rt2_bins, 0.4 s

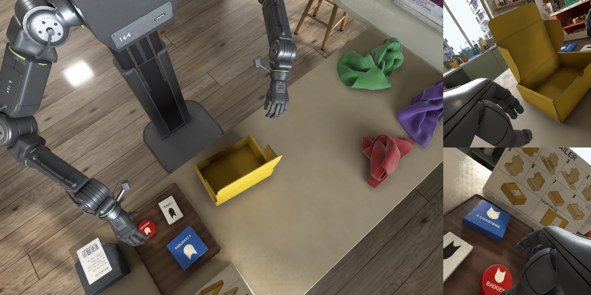R 497 -366 88, 2 14 -99, 99 -15 0, 74, tips 12 -4 105, 17 82 105, 4 83 105, -11 82 102, -23 83 89. L 456 211 131, 3 -37 -93, -86 46 -21, 24, tips 12 -21 104, 17 -57 105, 3 -57 105, -10 -58 102, -23 -60 92. Base. Camera 758 -172 944, -33 19 -92, 61 79 -6

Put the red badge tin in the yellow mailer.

0 128 128 88 128 128 128 22 128 128 128 128 128 128 128 128 128 128 128 128 128 128 128 128 128 128 128 128 128 179 128 128 128 128 128 128 128 128 128 128 128 128 128 128 128 128 128 128
